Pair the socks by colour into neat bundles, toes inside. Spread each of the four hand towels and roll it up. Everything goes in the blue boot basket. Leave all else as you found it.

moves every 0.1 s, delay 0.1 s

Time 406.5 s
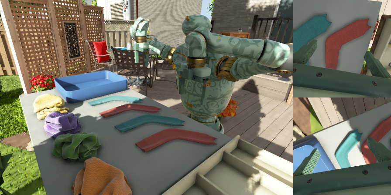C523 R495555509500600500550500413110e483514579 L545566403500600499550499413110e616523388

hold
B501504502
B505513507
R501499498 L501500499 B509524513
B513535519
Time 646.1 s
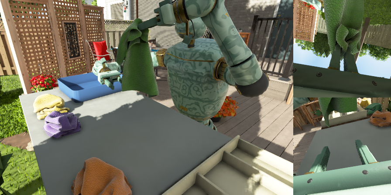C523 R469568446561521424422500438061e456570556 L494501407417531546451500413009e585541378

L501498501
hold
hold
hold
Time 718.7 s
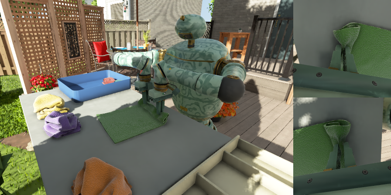C523 R501599464511599498581493558010e456548526 L516599434504600507416507446007e570548383

R490494494506499490500 L491494494506500490500
R490497494506499491500 L491497494507500490500
R490501494506499491500 L490501493507500490500
R490504494506499490500 L490503494506501490500
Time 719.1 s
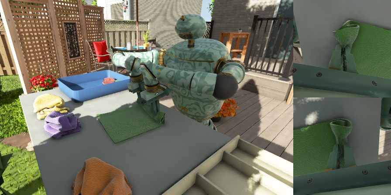C523 R497597461526596507577475558010e457549525 L511598431520597517418526448007e565547386

R491504494506500490500 L491503495506501491500
R493506496506500491500 L493506495506500491500
R495508497506499492510 L495509496506500491508
R496506498504499494505 L495505497504500494500
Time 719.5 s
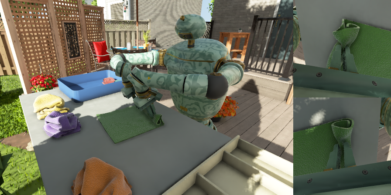C523 R493600459539590517572458556018e458551521 L508601429534591526423542452014e559549390

R495501497501500498507 L496500497501500498512
R496497498 L496497498
R496497498500500501513 L496498498499500501510
R496498497 L496498497
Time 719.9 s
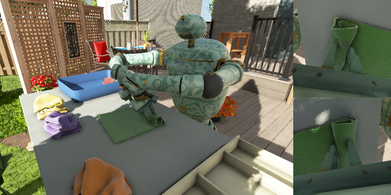C523 R491600458541589518571456555036e458551520 L506601428535590526424544452036e557549392

R495497497499500501504 L495497497499500501504
R493491496496501505500 L493491496497500505500
R493487496494501510500 L493487496494500509500
R500489500492501513500 L501489500491499513500
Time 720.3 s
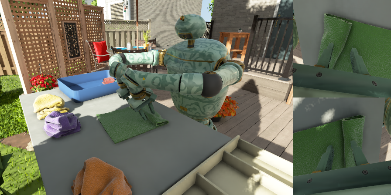C523 R488597456534593513574465557040e458548521 L503598426529593522421536451040e558546392

R508493504491501515500 L509494505490499515500
R511495507490502515500 L512495507490499515500e521502486
R512495508490502515503 L512495508490500515503
R512495507491501515500 L511496508490500515500
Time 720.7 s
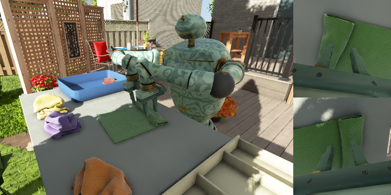C523 R492595459512599498581491558043e457545526 L507595428506600507416509446040e566546386

R511494506491501514500 L511495507491499514500
R507496504494501508500 L507496504495499508500
L502498502499500502503
hold
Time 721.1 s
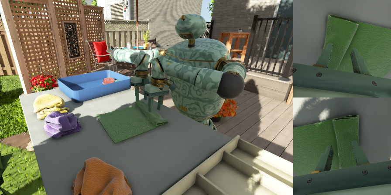C523 R495593461499599489582507557043e457543527 L510594430492600499416493445043e570545384

hold
hold
L501500501
hold
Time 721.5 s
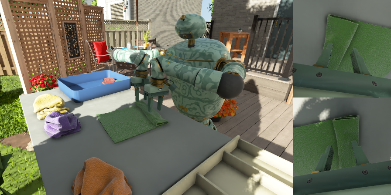C523 R495593460499599489582507557043e457543527 L510594430493600499416493446043e570545384

hold
R501499501500500501500
hold
hold
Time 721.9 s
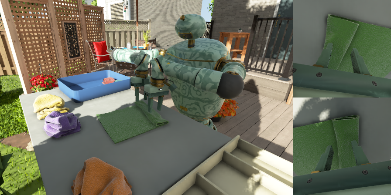C523 R495593461498599489582507557043e457543527 L510594430493600499416493446043e570545384

R506505504498500503500 L507505504498500504500
R512511509496500505500 L513511508496500507500
R516513511495500506500 L515513510496500507500
R514513510496500506500e501501496 L513512509496500506500
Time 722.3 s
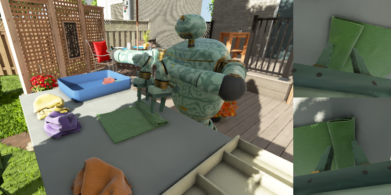C523 R500597463492598484581515556043e456544527 L514598433485599495417484446043e573548382

R509513506498500504500 L509513505498500504500
R503513502 L504513502499500501500
R501514501 L501513501
R500512501500500500493 L499512500500500500493
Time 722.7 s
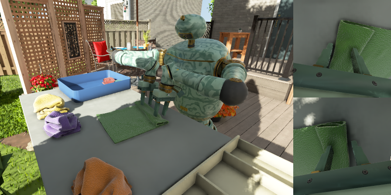C523 R502604465489598483581519556043e457546525 L516604434482598492418480447043e573552382

R499507499499500502500 L499507499499500502500
R498502498498500503492 L498502498498500503491
R496500498497501504500 L497500498498500504500
R496501498497501504492 L496501497498500504493
